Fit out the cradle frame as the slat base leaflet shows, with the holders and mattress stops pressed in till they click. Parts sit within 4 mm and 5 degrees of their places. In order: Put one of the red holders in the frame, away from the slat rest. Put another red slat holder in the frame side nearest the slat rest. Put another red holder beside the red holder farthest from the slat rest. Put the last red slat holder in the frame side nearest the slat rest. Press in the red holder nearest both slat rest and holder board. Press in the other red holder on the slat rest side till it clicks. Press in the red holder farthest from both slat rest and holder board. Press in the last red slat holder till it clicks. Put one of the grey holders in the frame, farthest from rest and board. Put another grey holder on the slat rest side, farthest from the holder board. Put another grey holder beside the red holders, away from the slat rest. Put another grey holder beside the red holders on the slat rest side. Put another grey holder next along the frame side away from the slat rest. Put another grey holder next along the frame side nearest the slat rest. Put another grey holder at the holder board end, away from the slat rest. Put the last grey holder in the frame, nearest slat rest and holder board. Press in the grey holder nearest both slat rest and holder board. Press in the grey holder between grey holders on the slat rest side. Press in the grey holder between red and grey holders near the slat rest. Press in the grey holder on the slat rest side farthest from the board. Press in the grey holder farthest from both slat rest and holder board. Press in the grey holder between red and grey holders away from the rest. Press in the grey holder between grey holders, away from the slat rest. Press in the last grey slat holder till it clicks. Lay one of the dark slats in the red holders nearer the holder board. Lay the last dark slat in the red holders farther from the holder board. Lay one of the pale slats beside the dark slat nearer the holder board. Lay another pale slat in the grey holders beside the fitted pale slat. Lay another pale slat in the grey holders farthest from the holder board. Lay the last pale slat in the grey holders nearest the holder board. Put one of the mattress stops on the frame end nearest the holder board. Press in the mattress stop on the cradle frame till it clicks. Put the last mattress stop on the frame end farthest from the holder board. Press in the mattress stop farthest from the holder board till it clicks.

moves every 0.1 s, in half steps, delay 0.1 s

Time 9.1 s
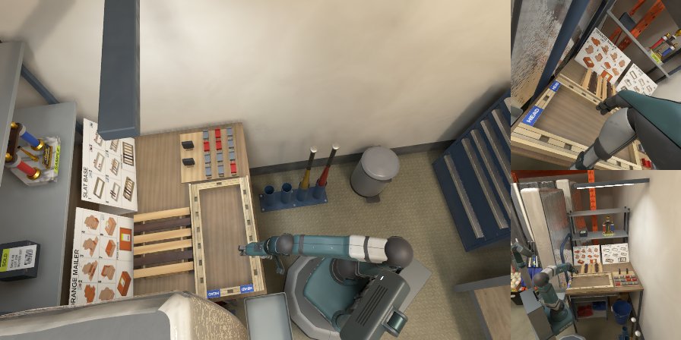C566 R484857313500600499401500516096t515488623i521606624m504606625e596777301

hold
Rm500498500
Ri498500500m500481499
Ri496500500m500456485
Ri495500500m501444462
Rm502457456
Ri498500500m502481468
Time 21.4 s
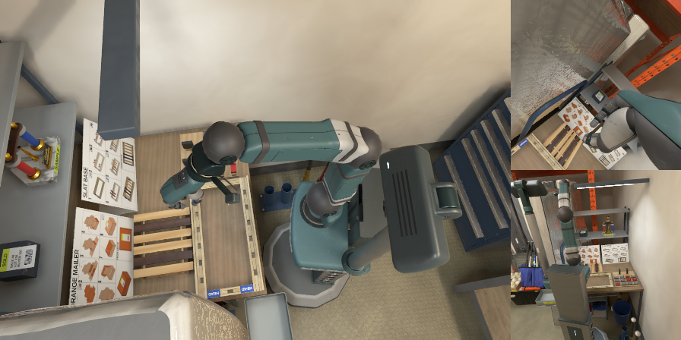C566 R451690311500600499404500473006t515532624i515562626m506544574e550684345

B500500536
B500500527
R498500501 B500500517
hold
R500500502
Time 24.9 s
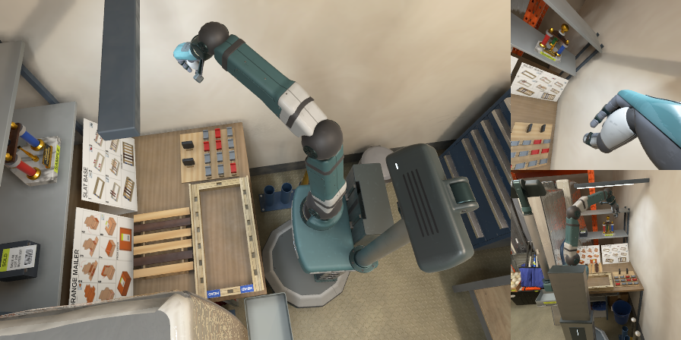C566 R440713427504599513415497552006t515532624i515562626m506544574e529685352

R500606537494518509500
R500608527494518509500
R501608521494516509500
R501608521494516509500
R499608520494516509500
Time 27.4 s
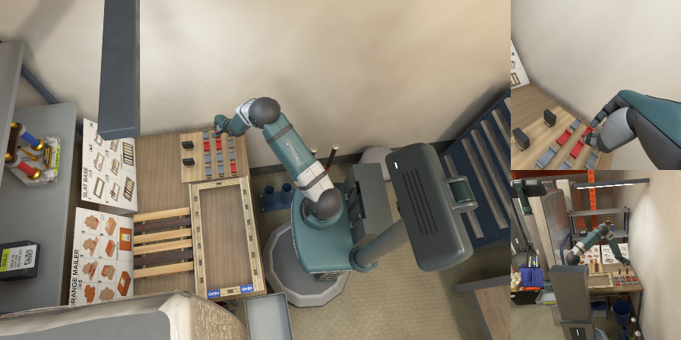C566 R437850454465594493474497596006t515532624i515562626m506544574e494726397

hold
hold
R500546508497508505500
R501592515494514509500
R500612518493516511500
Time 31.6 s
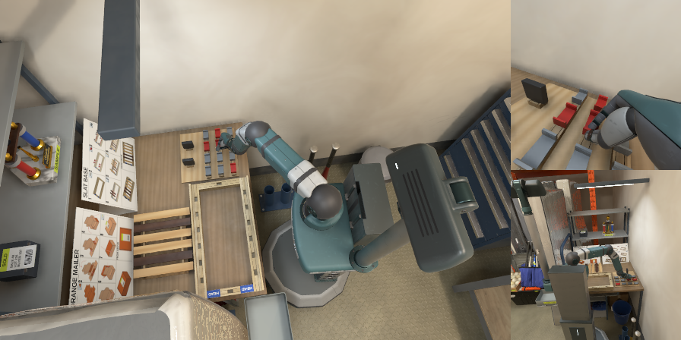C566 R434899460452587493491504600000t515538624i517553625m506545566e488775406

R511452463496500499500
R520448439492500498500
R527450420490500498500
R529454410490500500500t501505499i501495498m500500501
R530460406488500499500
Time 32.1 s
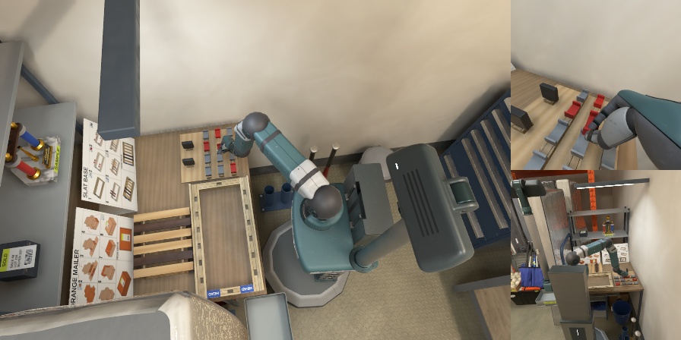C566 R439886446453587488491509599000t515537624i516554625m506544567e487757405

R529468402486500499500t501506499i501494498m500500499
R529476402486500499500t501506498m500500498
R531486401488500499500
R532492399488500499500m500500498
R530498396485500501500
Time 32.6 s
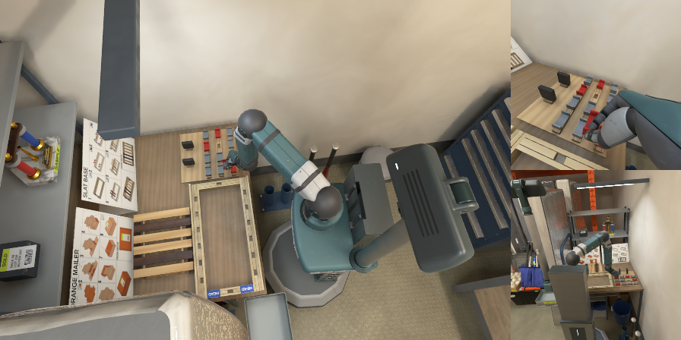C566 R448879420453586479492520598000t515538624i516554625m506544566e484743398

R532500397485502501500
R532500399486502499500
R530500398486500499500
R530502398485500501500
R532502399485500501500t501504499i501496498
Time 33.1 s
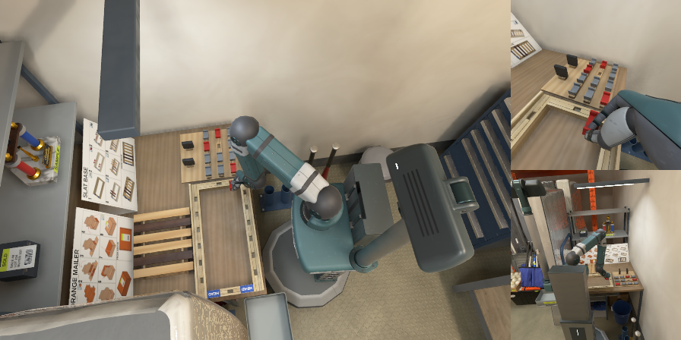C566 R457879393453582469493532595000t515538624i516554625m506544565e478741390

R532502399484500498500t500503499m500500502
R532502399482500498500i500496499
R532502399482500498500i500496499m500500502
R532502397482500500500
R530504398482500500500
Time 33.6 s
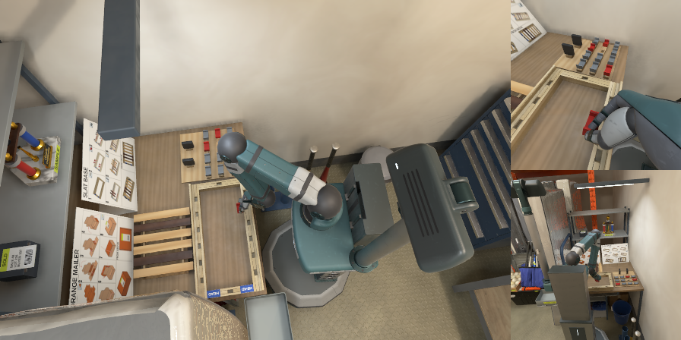C566 R467879366453577457494546589000t515537624i516554625m506544567e469744377

R532508399482500498500
R532510399481498495500
R532512399481498494500
R532516399481496492500
R531520402483496492500
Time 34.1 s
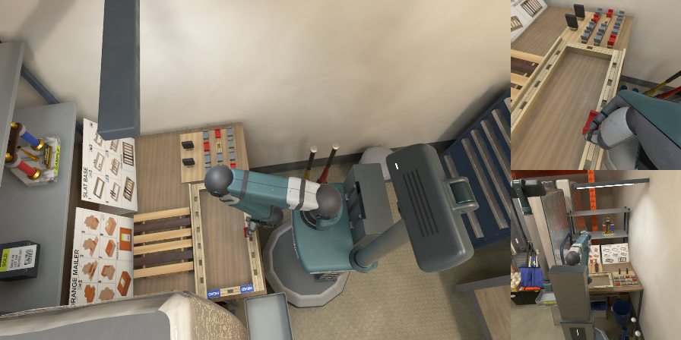C566 R476882339456571445496560580000t515537624i516554625m506544567e459752352

R524526422487496493500
R517530446491496496500t501505499m500500501
R509520471t501504499
hold
hold
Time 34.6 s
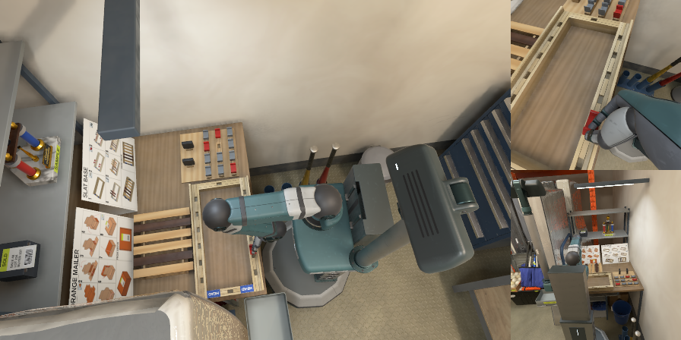C566 R480887324461567437496567574000t515538624i516554625m506544568e458760327

hold
hold
R499512496499502498500
R497526493
R498528491499502498500
R500522492499500498500
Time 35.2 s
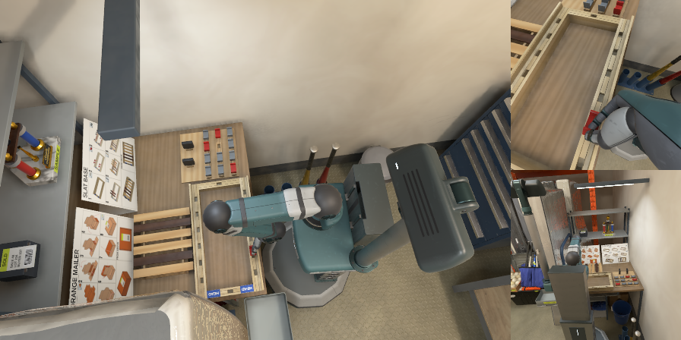C566 R480890323461567437498568574000t515538624i516554625m506544568e458762325

R502518492
R502516492
R502516492498500500500t501507499i500499500
R502518492
R502518490t502509498
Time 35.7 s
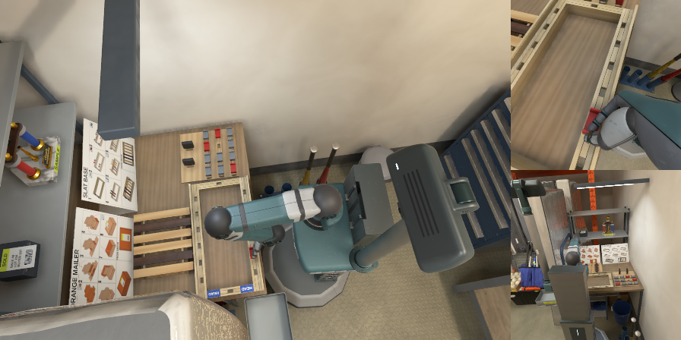C566 R480895321462567436498568573000t514534625i517551624m506544568e458766322

R501514488498498500500t503510497m500500499
R500508492t503511497m500500498
Rt504512497
Ri500501500m500500498
hold
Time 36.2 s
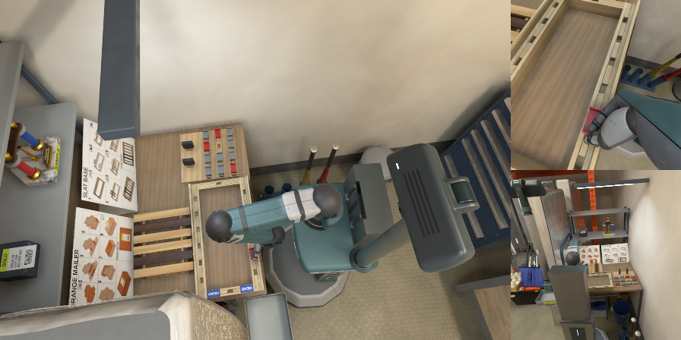C566 R481897319462567436498569573000t513533626i517549624m506544566e459768320

Rt503510497
Rt501503499i500500501m500500501
Rt500499500i500501500
Rt500497500i500503500
Rt500495500i499505500
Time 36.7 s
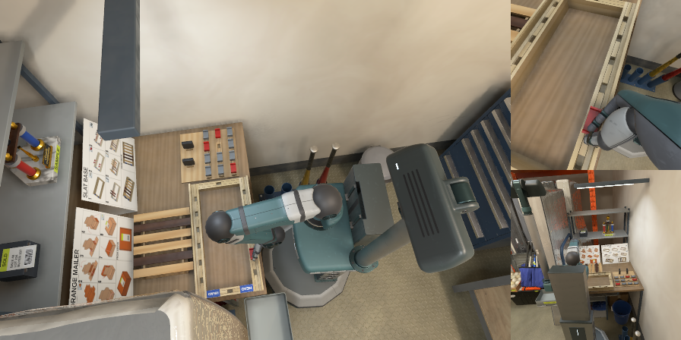C566 R481897319462567436498569572000t513532626i517550625m506544565e459769320

Rt501497499i498509500m500499503
Rt501500499i498509501m500500508
Rt501503499i498510502m500501509
R501502494t501503500i498513503m500502508
R501488494t501502500i498513503m500502507
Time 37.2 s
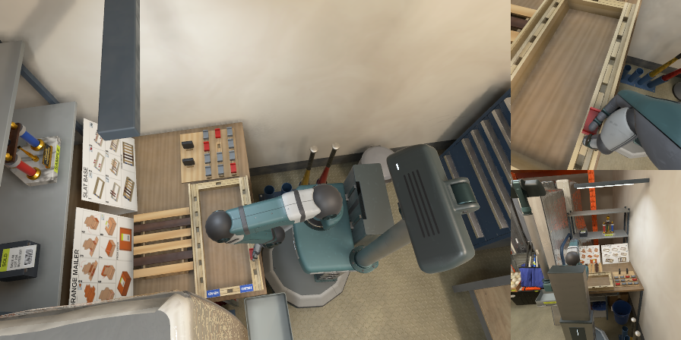C566 R481897319462567436498569573003t514530625i517554624m507541569e459768320

R500474498i498512502m500502506
R494468517501502504500t501501500m499501503
R488470544505504505500i500499500m500500499
R479480573511504507500i501495499m500500498
R472492594515504508500
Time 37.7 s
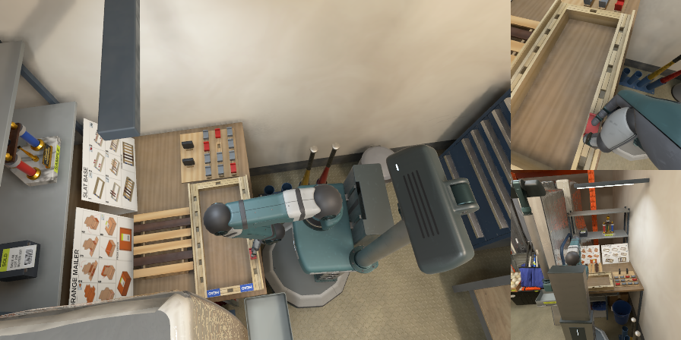C566 R479891324460567438498567574008t515532625i515567626m506544577e458762327

R470498602517504508500i500497499
R471498606519504506500
R471498606519502505500i500499500
R471498606520502503500
R471500608518500502500
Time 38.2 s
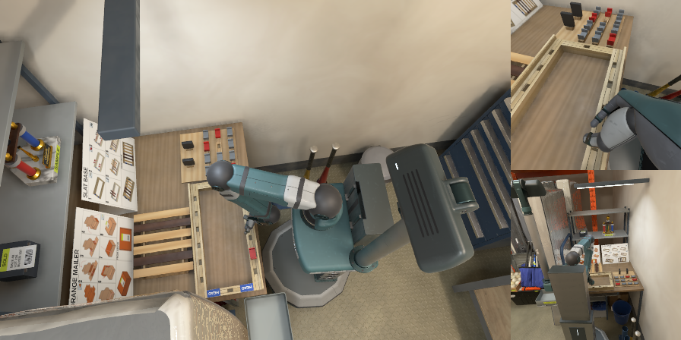C566 R471890351454574450497555584006t515532625i515562625m506543575e460758362

R471500608518500502500
R471498606518500500500
R471498606516500500500
R471498608516500500500
R471498608515498499500
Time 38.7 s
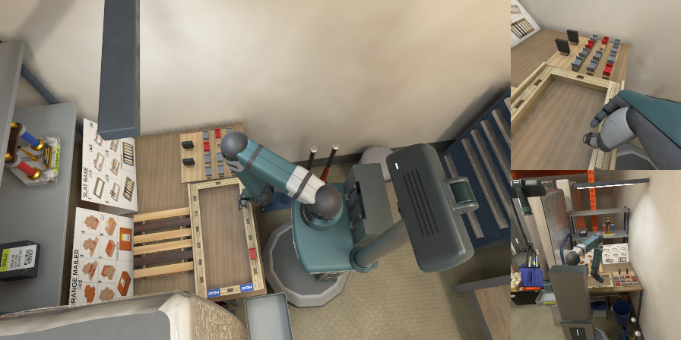C566 R462890379454580462496541591005t515532625i515562625m506543575e471753385

R471498606515498499500
R471498606515498499500
R473498607515500499500
R473498607513500499500
R471498606513498499500
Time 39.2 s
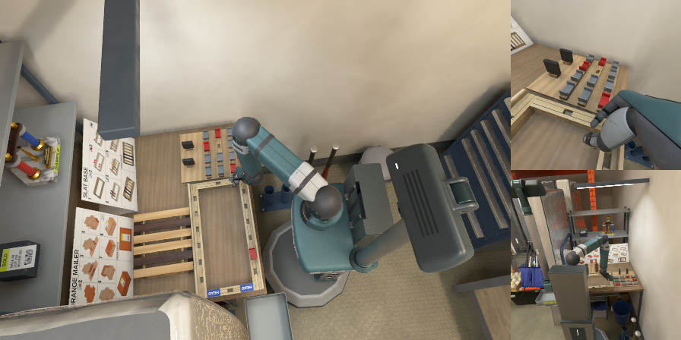C566 R454890408455585473495528596005t515532625i515562625m506543575e480750396

R471498606513498499500
R473498607513498499500
R473500607513500499500
R472500604512500501500
R471498606512500501500
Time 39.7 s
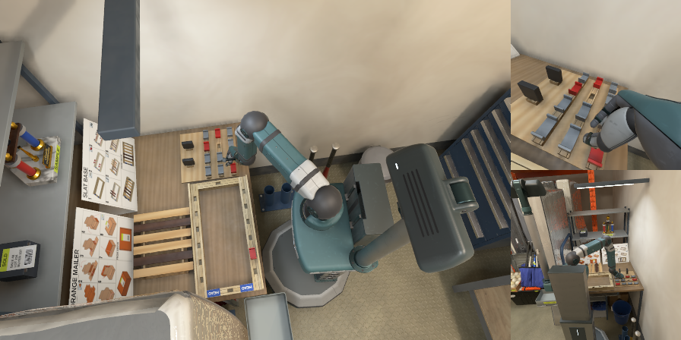C566 R446890436456588481494518598005t515532625i515562625m506543575e486754403

R471498606511498498500
R473498607511498498500
R473498605510500500500
R474500601510500500500
R479510581508500500500
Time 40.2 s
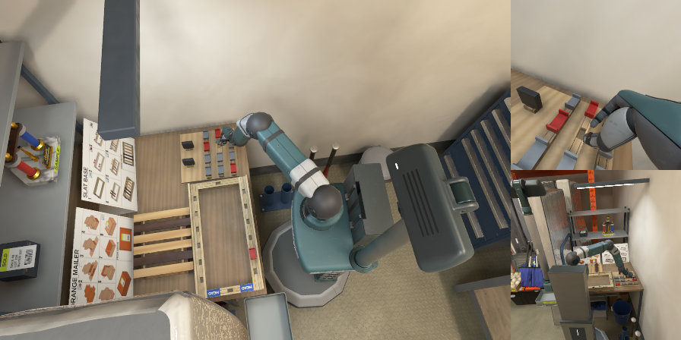C566 R437889465457590489493508599005t515532625i515562625m506543575e490764408

R486520558506500499500
R493516529504500501500
R500506510
hold
hold
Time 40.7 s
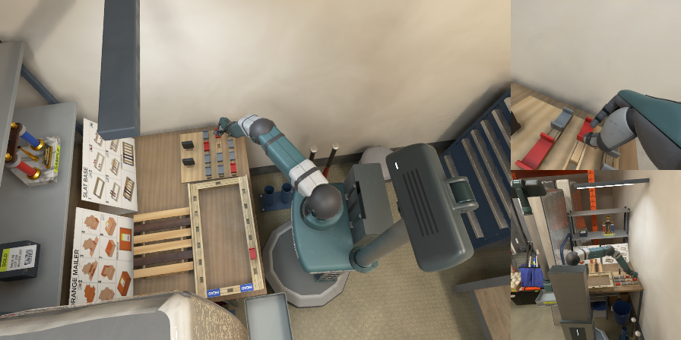C566 R434892478458590493492504600005t515532625i515562625m506543575e492775410

R494514499
R490528498
R488536497501498502500
R490534500
R496530499
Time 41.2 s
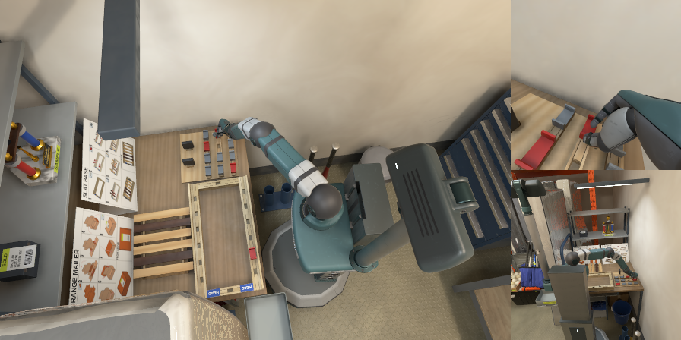C566 R432897478457590493492503600005t515532625i515562625m506543575e492781409

R500524500
hold
hold
R500504498t500506500i500496501
hold
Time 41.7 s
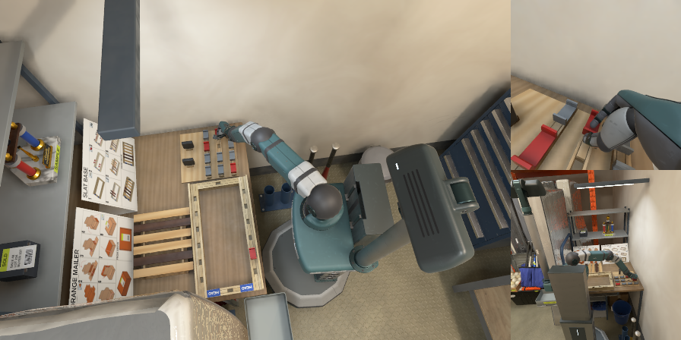C566 R431902478456590494492503600005t515532625i516561625m506543575e493787408

Rt500506499i501495500
Rt500501499i501492499
Rt500505498i501494498m500500499
Rt500509497i501492497m500500497
hold
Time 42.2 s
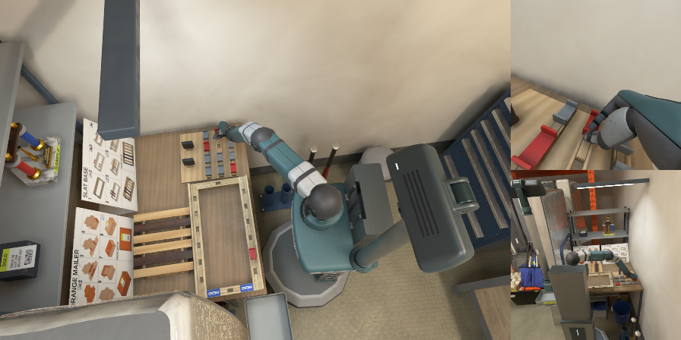C566 R431902478456590494492503600000t515536624i516554626m506543575e493787408

Rm500500497
Rt501507498m500500497
Rm500500497
Rm500500497
hold
R500496498m500500497
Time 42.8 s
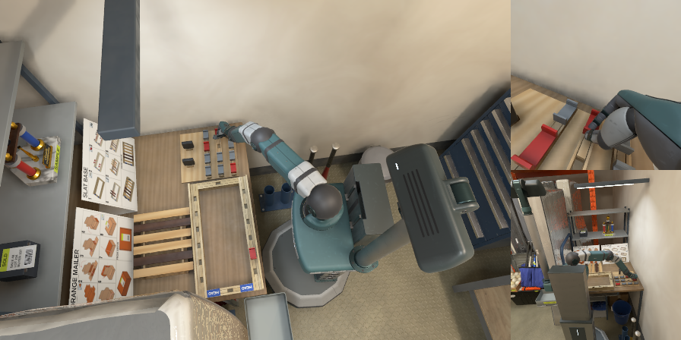C566 R431902478456590494492503600000t515538624i516554625m506544569e493787408

R500488498
R500480500t501505499i501496499m500500497
R499474498t500503499i500497499m500500499
R499466479498500501500m500500501
R496458456494500501500
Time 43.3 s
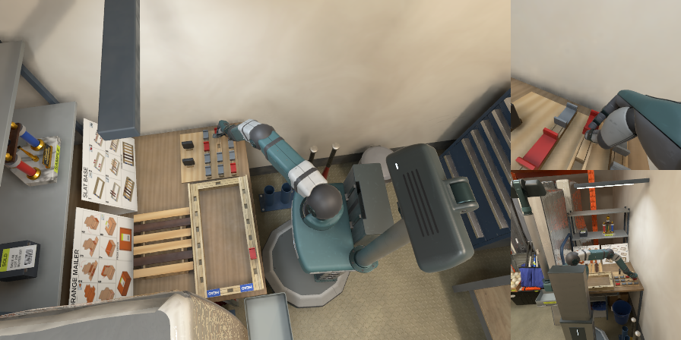C566 R431897477456590494492503600000t515538624i516555625m507544565e492783408

R494460429489500502500m500500502
R493464406487500501500
R492470395487498501500
R490474393487498501500t501504499i501495498
R489480391485500503500t501505499m500500499
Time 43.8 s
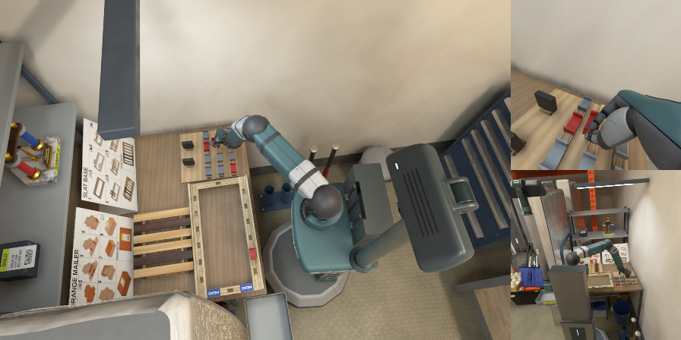C566 R430888455455588485491512599000t515538624i516554625m507544568e487763405

R489484389483500502500t501506499i501494498
R489490389484500500500m500501498
R487496388485498501500
R487500388485498501500m500500498
R489500391485500501500
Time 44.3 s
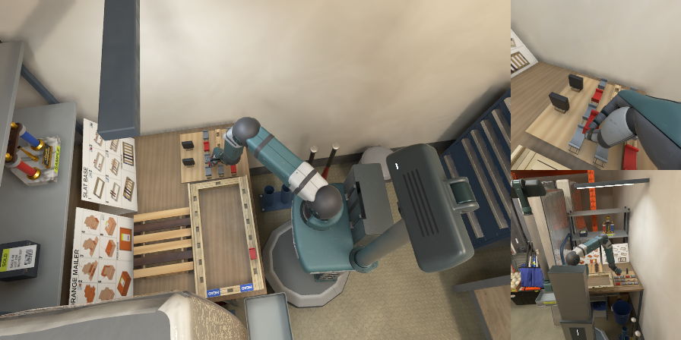C566 R428885426454584473490525596000t515539624i516554625m507545566e479751396

R489500389484500500500t500505498
R489500389484500500500t500503499i501496499m500500501
R489500389484498498500m500500502
R489502389484498498500
R489502389484500498500m500500502
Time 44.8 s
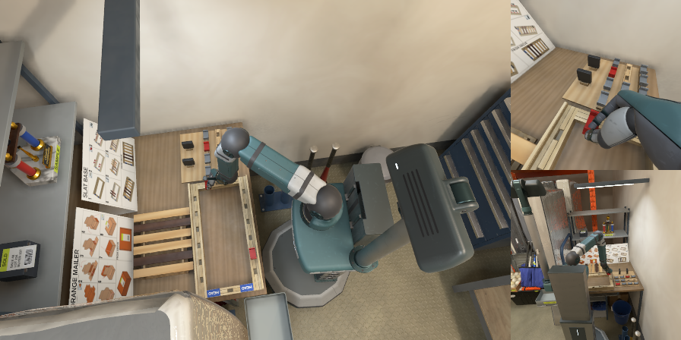C566 R426884396454580462490539592000t515538624i517555626m507544566e471747383

R489500389484500498500
R489500389486498497500
R489500389486498497500
R490502387485498494500
R490500387485498494500
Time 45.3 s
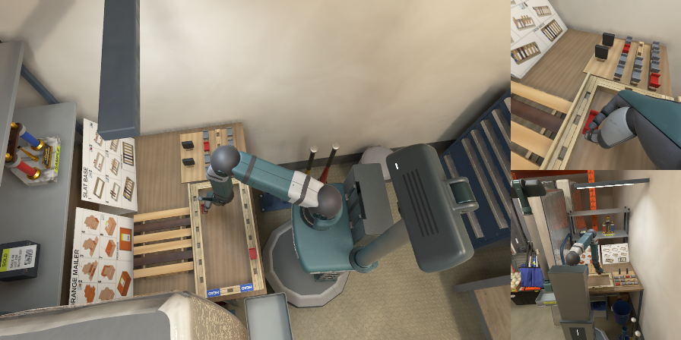C566 R423884367456575451491551586000t515538624i517555626m507544568e464745366

R490500387487498495500
R490500387487500493500
R489500389488500491500
R490500387490498491500
R491500387492498492500
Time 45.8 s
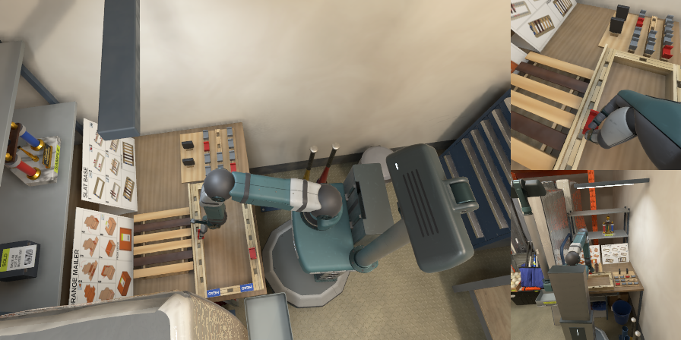C566 R421885337461572442494561579000t515538624i517555626m507544568e460744345

R493502391492498492500
R494510412494500492500
R496520437495500495500
R498516467
hold
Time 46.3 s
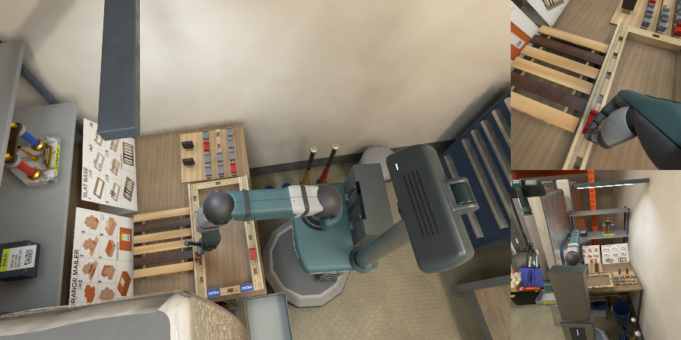C566 R419887314466570438498566575000t515538624i517555626m507544568e460746328

hold
hold
hold
R500514500500500498500
R500528500
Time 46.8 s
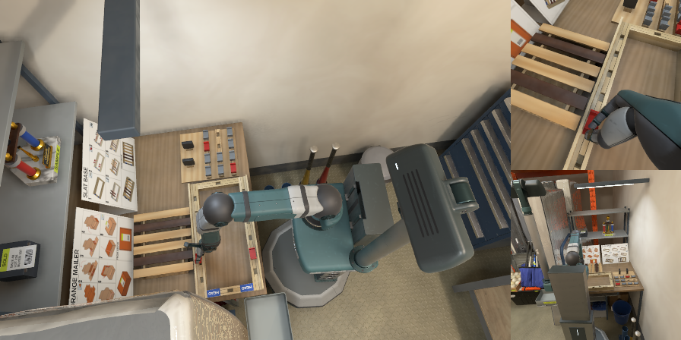C566 R419888314466570438498566575000t515538624i517555626m507544568e460747327

R501528496
R500522490
R502520490
R502520492t502505498i500498499
R502520490498500500500
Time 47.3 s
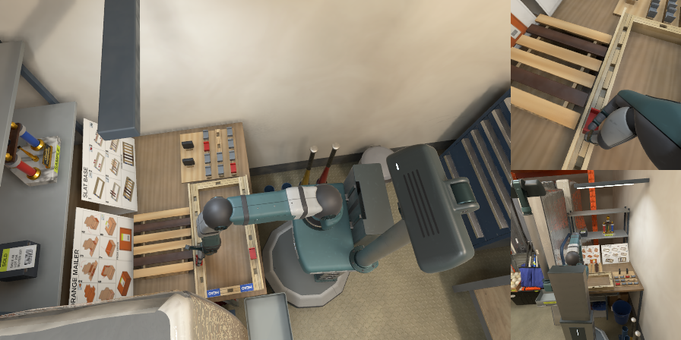C566 R419894312467570437498566575000t514535625i517552625m507544568e459753326

R503516488t502508498i499501500
R502510492t503509498
R501504496t503511497i500499500m500500499
Rm500500498
hold
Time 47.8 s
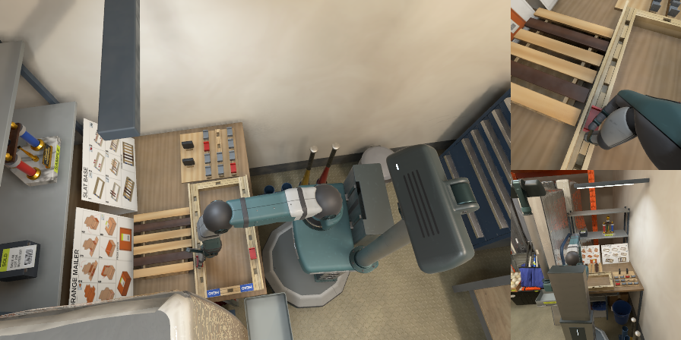C566 R420897310467570437498566575000t515538624i517553625m507544567e459756324

Rt500504499i501496499m500500498
Rt499501499i500499499m500500501
Rt499495500i499504500m500498504
Rt499492501i499509501m500500503
Ri499508501m500498505
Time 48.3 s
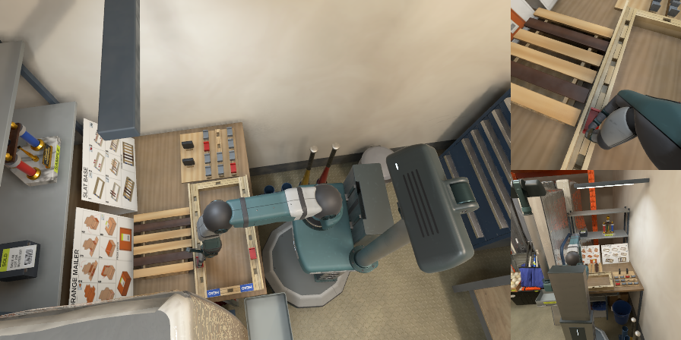C566 R420897310467570437498566575000t516539623i516554625m507543568e459756324

Ri499506501
Ri499506500m500499504
Ri499506501
R500500500i499507501
R502486500m499501501
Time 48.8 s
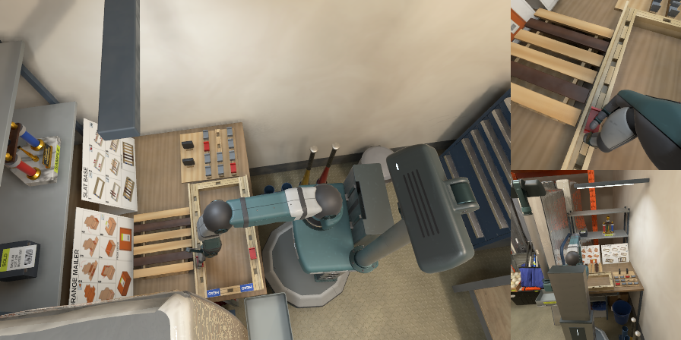C566 R420897310467570437498566575002t515533625i516558624m507542573e459756324

R503470505i499508501
R507464522501500502500i499504501
R515470542503500505500i500499500
R523482569504500509500i500497500
R529494589506500512500
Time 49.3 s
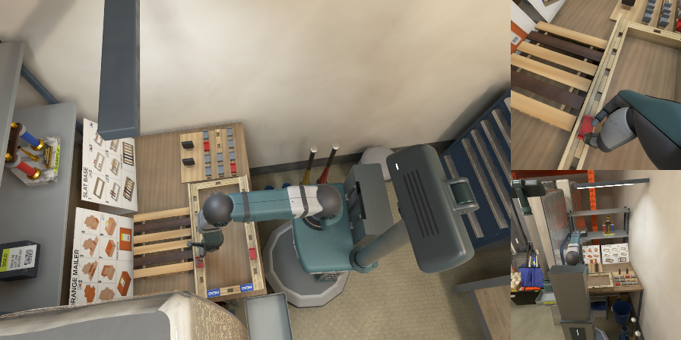C566 R422890317465570438497565576006t515533625i515564626m506543574e460749328

R531500598507500512500
R533500598509502512500
R532500600511502513500
R532500600514502511500
R532498600514502511500
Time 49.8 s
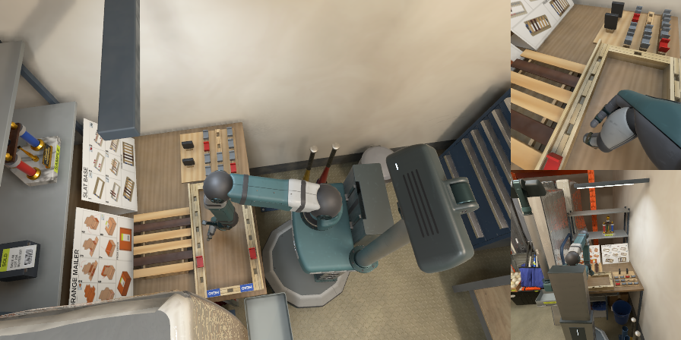C566 R430889343456570444490558581005t515532625i515562626m506543574e459749346

R534498600516502510500
R534500600517502508500
R532500600519502506500
R533500598519502506500
R533498598519502505500
